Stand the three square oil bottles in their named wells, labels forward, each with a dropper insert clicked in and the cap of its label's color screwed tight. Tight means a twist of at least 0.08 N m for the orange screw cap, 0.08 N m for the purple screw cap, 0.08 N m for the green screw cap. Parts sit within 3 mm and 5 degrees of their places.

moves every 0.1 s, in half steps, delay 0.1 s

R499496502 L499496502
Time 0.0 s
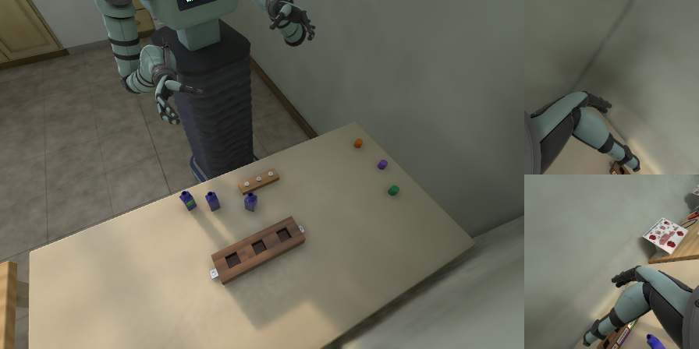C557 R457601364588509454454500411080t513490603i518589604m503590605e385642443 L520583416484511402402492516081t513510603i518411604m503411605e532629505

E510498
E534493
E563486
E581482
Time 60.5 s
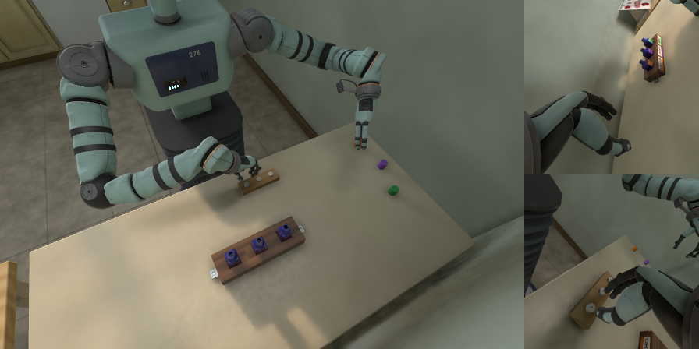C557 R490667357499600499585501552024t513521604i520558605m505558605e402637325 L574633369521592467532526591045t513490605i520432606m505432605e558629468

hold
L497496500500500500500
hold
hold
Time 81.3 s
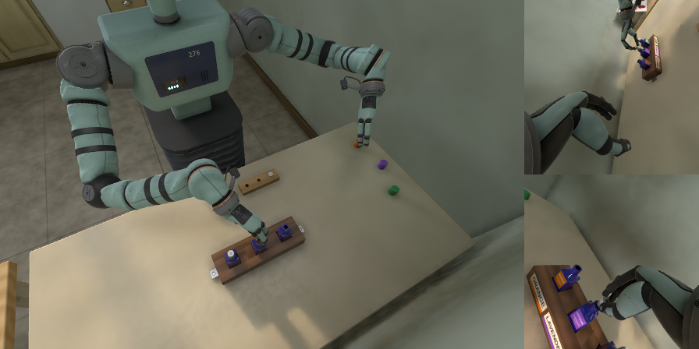C557 R500654304520597484576474440008t512530604i520550606m505551605e401639326 L575633370521592467532525591045t513490605i520432606m505432605e558628469

R495500504502500504500
R498500499511500513500
R504500495518500520500
R507500493520500524500
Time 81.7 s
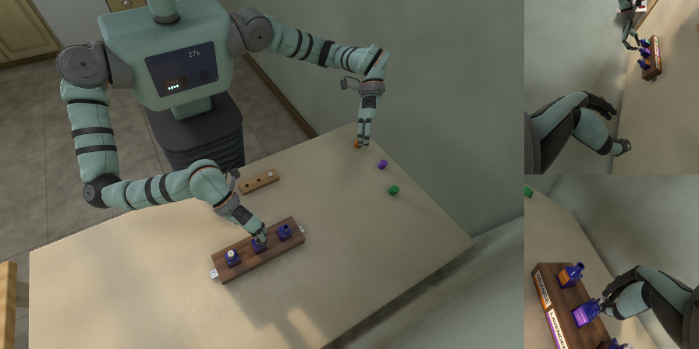C557 R499655304514598490578483439008t512530604i520550606m505551605e405636325 L575633370521592467532525591045t513490605i520432606m505432605e558628469

R506500495518500523500
R502502497511500515500
R498504499505500506500
hold
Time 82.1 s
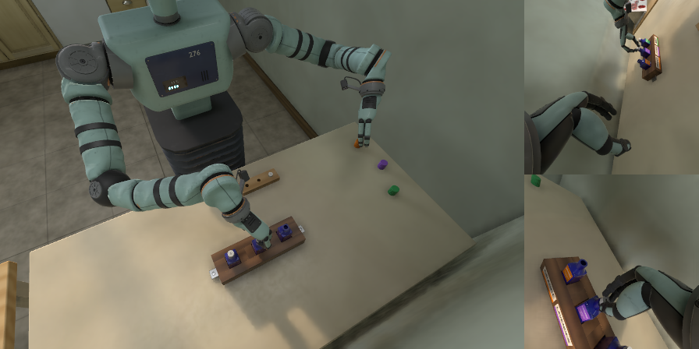C557 R501656303500600500579500438008t512530604i520550606m505551605e411631324 L575633370521592467532525591045t513490605i520432606m505432605e558628469

Rt501511496
hold
hold
R499506502t501514496i499491497m500494498
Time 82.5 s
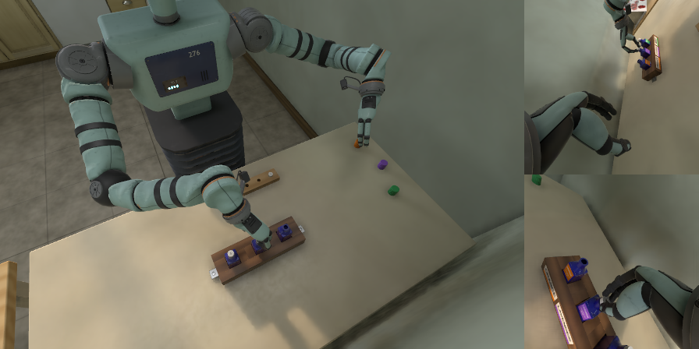C557 R501656303500600501579501438008t512529604i520550606m505551605e411632324 L575633370521592467532525591045t513490605i520432606m505432605e558628469

R499514502t502517494i499490496m500492497
R496518502t502518493m500492496
R496524502m500493497
Rt503519492
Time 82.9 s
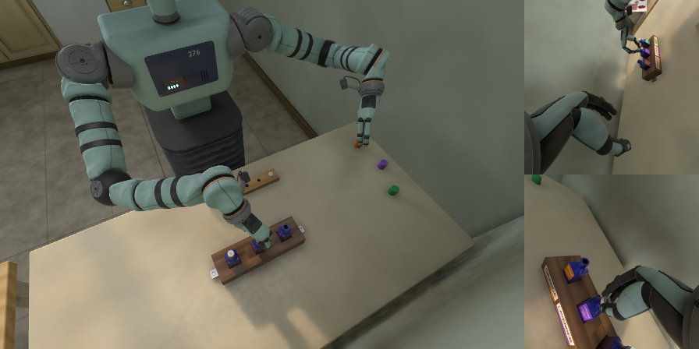C557 R501657303500600500579500438007t511530604i521549605m505550603e411632325 L574633370521592467532525591045t513490605i520432606m505432605e558628469

hold
R496520499
hold
R496518499t502515495i498494498m500495499
R496506499502498501500t501505499i499498500m500498500
R496494499t500499500i500501500m500501500
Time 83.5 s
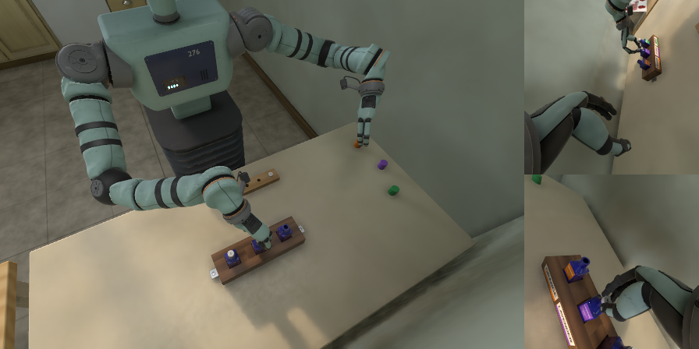C557 R501658303500600500579500439007t511529604i521549605m505549603e411632325 L574633370521592467532525591045t513490605i520432606m505432605e559628468

R497492500t500499500i500501500m500501500
R496492502500502500500t500498500i500501500m500502500
R495492504t500498500i500502500m500502500
R496488505
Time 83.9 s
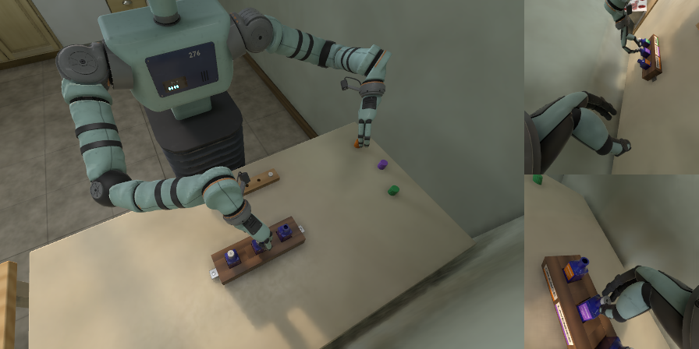C557 R501657303499600500579501439012t511527604i521551605m505552603e410632324 L575633370521592467532525591045t513490605i520432606m505432605e558628469

R498476506498500496500t500495500i500506500m500506501
R498468516494498491500t501495500i500506500
R501478553483490473500
R503492591473482456500i499503500m500501501
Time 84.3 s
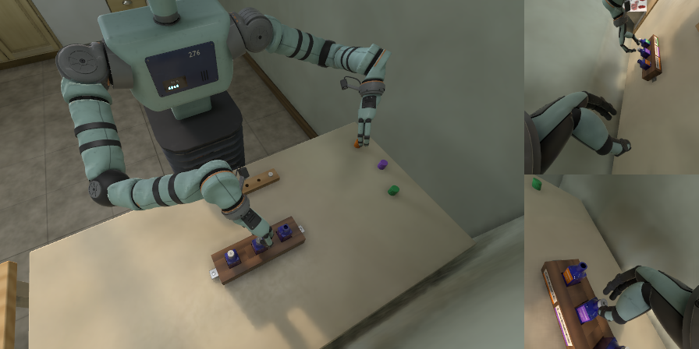C557 R501652306506600496580493440022t512522604i521556605m505557604e407634325 L575633370521592467532525591045t513490605i520432606m505432605e558628469

R506500615473478456500
R509506625477476466500m500500501
R515512627484474484500
R517518623494474501500e526524526
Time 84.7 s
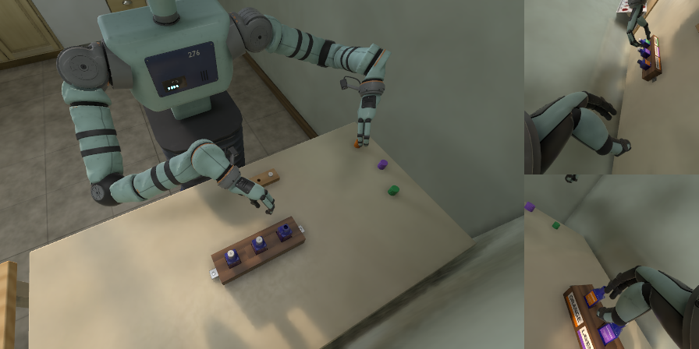C557 R504653330535592482582461458024t512521604i520558605m505558605e402648334 L574633370521592467532525591045t513490605i520432606m505432605e558628469

R520522620503476520500e552506520
R520524613512476535500e574488517
R518526604519478546500e586460500
R514530587521482550500e583454501
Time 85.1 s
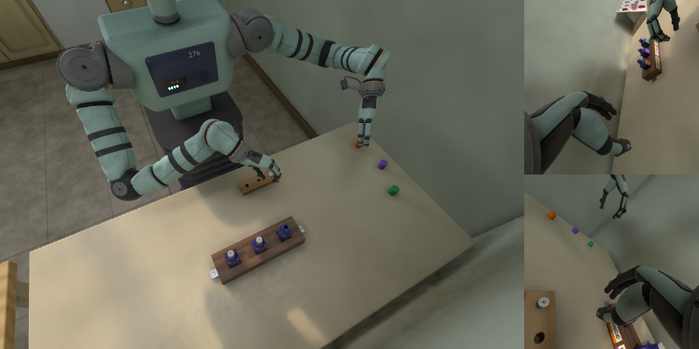C557 R508659356520598491594478473024t512521604i520558605m505558605e416646337 L575633370521592467532525591045t513490605i520432606m505432605e559628468

R509532553514488535500
R502530524507494515500
R497518508
R496504499502500501500
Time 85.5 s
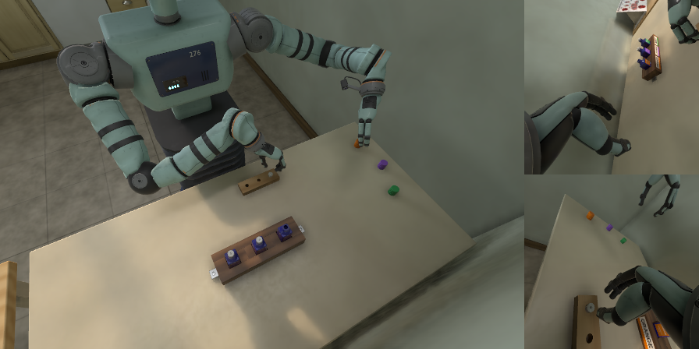C557 R509666366499600500598501479024t512521604i520558605m505558605e423643339 L575633370521592467532525591045t513490605i520432606m505432605e559628468

hold
R499496502
hold
hold
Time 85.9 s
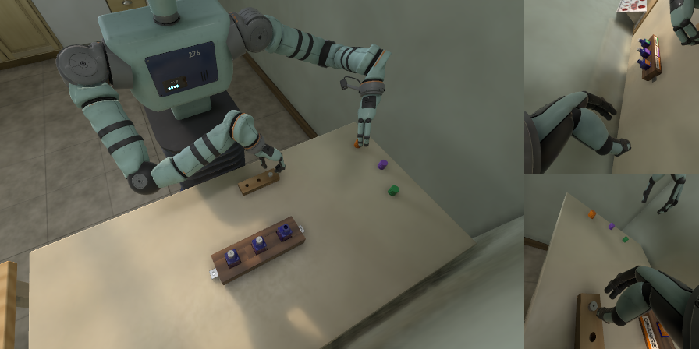C557 R509666366499600500598501479024t512521604i520558605m505558605e423643339 L575633370521592467532525591045t513490605i520432606m505432605e559628469

hold
hold
R497518500500500497500
R499538502
